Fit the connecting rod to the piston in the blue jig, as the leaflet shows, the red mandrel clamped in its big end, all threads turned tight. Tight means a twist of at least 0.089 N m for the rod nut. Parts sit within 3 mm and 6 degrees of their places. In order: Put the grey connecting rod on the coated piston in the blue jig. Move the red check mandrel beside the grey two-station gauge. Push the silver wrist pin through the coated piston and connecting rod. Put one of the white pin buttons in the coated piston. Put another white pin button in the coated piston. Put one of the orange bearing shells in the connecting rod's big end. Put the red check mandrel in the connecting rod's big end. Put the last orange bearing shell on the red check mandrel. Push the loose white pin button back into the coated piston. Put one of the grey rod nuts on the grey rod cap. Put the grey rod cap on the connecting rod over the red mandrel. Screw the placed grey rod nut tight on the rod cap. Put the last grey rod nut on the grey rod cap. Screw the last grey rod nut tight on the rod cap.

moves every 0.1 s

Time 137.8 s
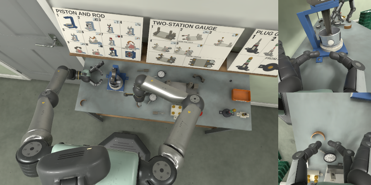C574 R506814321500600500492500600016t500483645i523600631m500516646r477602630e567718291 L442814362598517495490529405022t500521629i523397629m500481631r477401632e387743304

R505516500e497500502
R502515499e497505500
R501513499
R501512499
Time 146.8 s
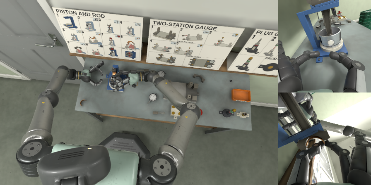C574 R468781348400501497502467406000t500492644i523581644m500505646r477587641e567733284 L442814362598517495490529405022t500521629i523397629m500481631r477401632e387743304

R500502499501499501500
hold
R500500499
R500499499
hold
Rt500511494i500499500m500481490r500501499
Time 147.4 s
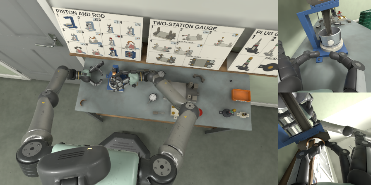C574 R468782348400500496503467406000t500492644i523581644m500505646r477587641e565734284 L442814362598517495490529405022t500521629i523397629m500481631r477401632e387743304

Rt500504498m500493497r500501500
Rt500499500i500501500m500501500
Ri500501500r500501499
Rt500499500m500501500
Rt500499500
Rt500497500m500503500
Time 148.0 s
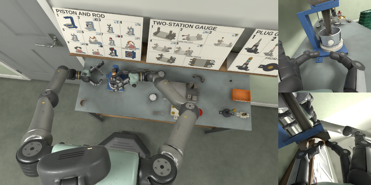C574 R468782349400500497503467406000t500490644i523582644m500507646r477586641e565734284 L442814362598517495490529405022t500521629i523397629m500481631r477401632e387743304

Rt500492500i500507496m500509500r500506497
Rt500489500i500511493m500514500r500511493
Rt500488500i500512493m500519500r500512491
Ri500511492m500518500r500511492
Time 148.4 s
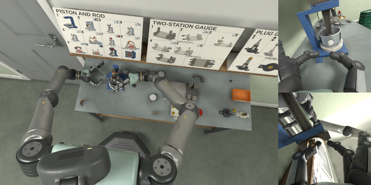C574 R468782349400500497503467406014t500483644i523589640m500514645r477593637e565734284 L442814362598517495490529405022t500521629i523397629m500481631r477401632e387743304

Ri500510492m500512500r500507494
Ri500509493m500500501
Rm500495501r500503498
hold
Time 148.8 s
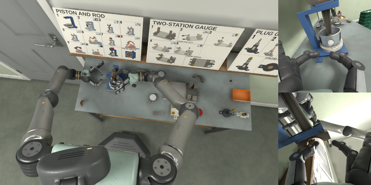C574 R467782349400500497503467406032t500476644i523601630m500526646r477602630e565734284 L442814362598517495490529405022t500521629i523397629m500481631r477401632e386743304

Ri500501499
hold
Rr500501499
Rr500502498
R501495499
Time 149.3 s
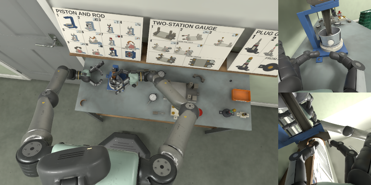C574 R467782349400500497503467406029t500476644i523602629m500522647r477601631e565734284 L442814362598517495490529405022t500521629i523397629m500481631r477401632e387743304

R502491499501500500500
R502490501505502500500
R502492504510504500500
R503494507515505499500
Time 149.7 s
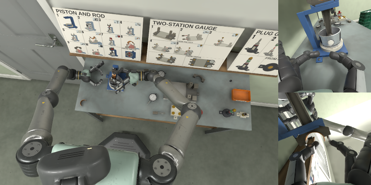C574 R468778350400500500500475403029t500476644i523602629m500522647r477601631e568732284 L442814362598517495490529405022t500521629i523397629m500481631r477401632e387743304

R503495508518506498500
R502496506516506498500
R501497504512505499500
R501497502507503499500
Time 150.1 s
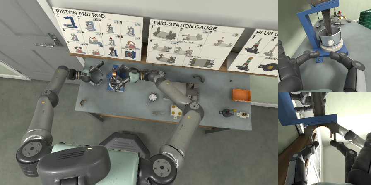C574 R469777353400502508492498400029t500476644i523602629m500522647r477601631e570730283 L442814362598517495490529405022t500521629i523397629m500481631r477401632e387743304

R500499500
R498501499
R496503499
R496503499
